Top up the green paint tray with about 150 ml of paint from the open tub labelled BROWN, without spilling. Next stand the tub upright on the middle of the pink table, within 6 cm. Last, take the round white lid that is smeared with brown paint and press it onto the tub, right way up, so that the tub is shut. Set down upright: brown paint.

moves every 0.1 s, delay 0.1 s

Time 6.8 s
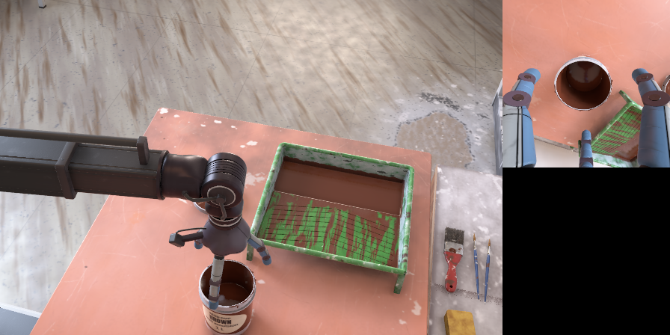C545 R492732413500600500525500597142t500418647i571541647m429541647e467671415

hold
R500502500
R500509500e501509500
R500518500e501518500
R500528500e501525500
R500533500e501528500
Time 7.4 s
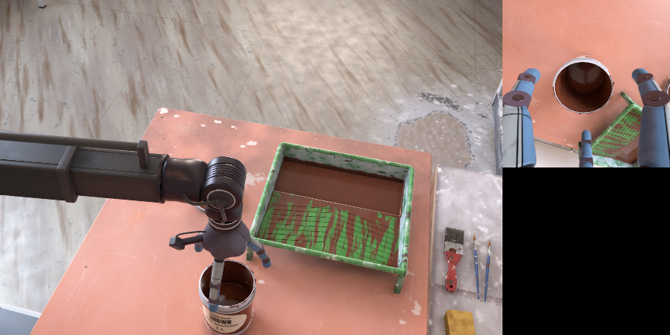C545 R492736413500600500525500597142t500418647i571541647m429541647e467673415

R500535500e501529500
R500534500e501528500
R500529500e501528500
R500520500e501520500
hold
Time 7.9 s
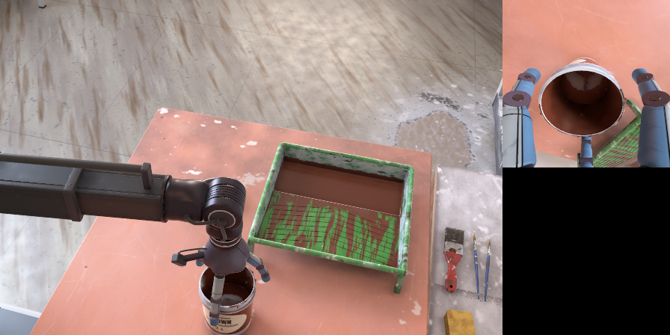C545 R492748413500600500525500597142t500418647i571541647m429541647e467686415

hold
hold
R501499498
R501500496t500503500i498499500m502499500
R501500495t500508500i493496500m507496500
Rt500512500i490494500m510494500
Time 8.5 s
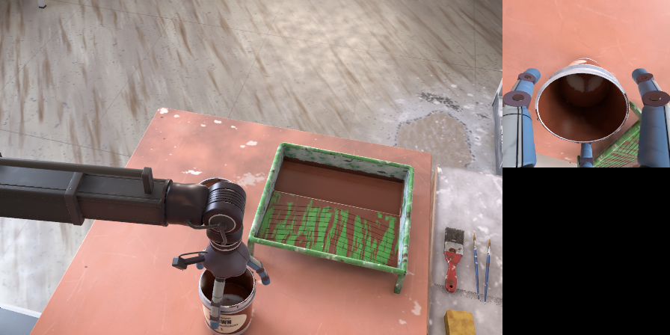C545 R492750412500600500525500597142t500419647i570541647m430541647e467688415

Rt500511500i491495500m509495500
Rt500508500i491495500m509495500
Rt500506500i491495500m509495500
Rt500505500i491495500m509495500
Rt500505500i491495500m509495500
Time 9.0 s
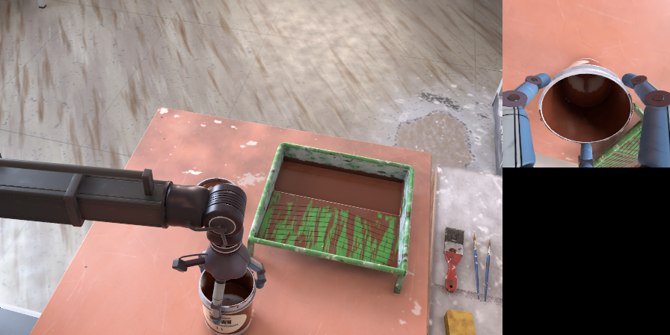C545 R492750411500600500525500597115t500434647i556533647m444533647e467688414

Rt500506500i492495500m508495500
Rt500507500i501501500m499501500
hold
Rt500508500i484491499m516491499
Rt500521499i466480494m534480494
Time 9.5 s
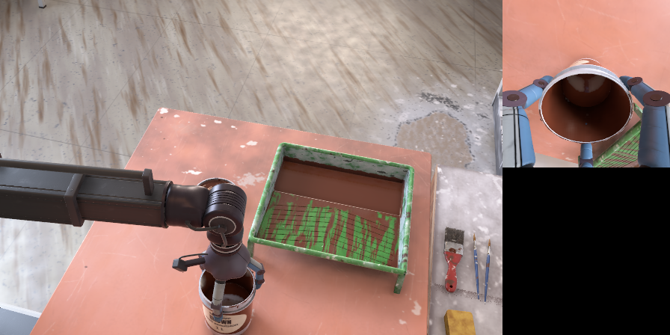C545 R492750411500600500525500597104t500440647i552530647m448531647e467688414

Rt500532496i455474487m545473487
Rt500533496i457475488m543475488
hold
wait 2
R500499500
R500495500e501495501
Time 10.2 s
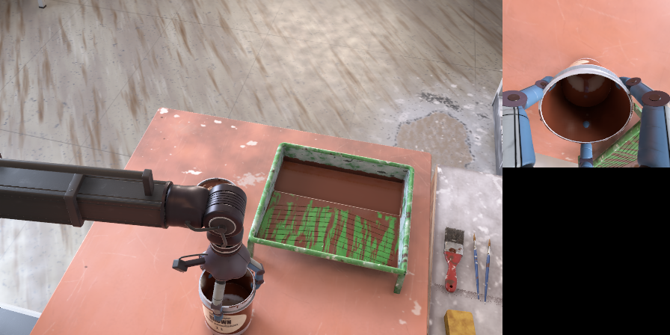C545 R492750411500600500525500597099t500441647i549529647m450528647e467688414

R500487500e501487501
R500477500e501479501
R500468500e501473500
R500462500e501471500
R500463500e500471500
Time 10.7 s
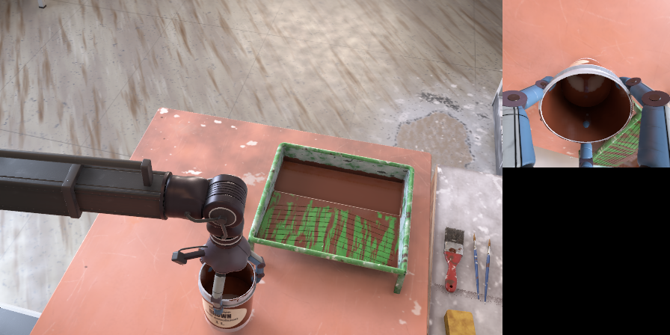C545 R492743411500600500525500597099t500441647i549529647m450528647e467682414

R500464500e500472500
R499468500e500472500
R499477500e500479500
Re500489500
R500496500
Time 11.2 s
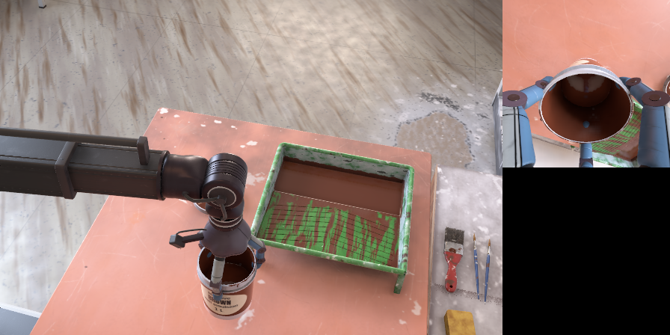C545 R492731411500600500525500597099t500441647i549529647m450528647e467670414

hold
hold
hold
R499499500501501496500
R500498501502503492500
R505497508503506486500
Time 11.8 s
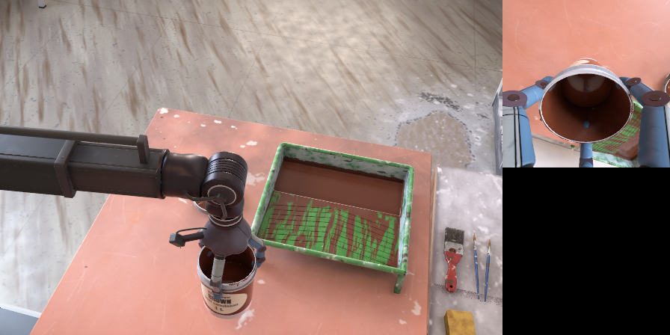C545 R492731412501600500525500597099t500441647i549529647m450528647e467669414

R512495517503509483500
R524494531503510482500i458474488
R534493541503510483500
R541493548502509485500
R544492550502508487500
